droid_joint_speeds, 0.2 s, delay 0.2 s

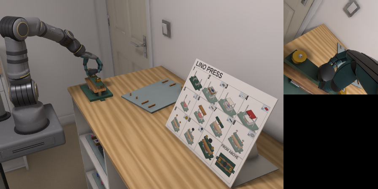R joints 101 3 140 122 -44 42 75, 409 193 1066, 0 -1 -100, 99 -13 0, 43, tips 12 10 104, 20 65 105, 5 65 105. Torso joints 592. Base. Camera 33 -1323 1652, 35 83 -43, 91 -41 -7

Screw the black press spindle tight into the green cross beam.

[-0.03, -0.03, -0.03, -0.03, 0.03, 0.04, 0.05, 0.66, 0.000, 0.000, 0.000, 0.000, 0.000, 0.000, 0.000, 0.000, 0.000, 0.000, 0.000, 0.000, 0.00]
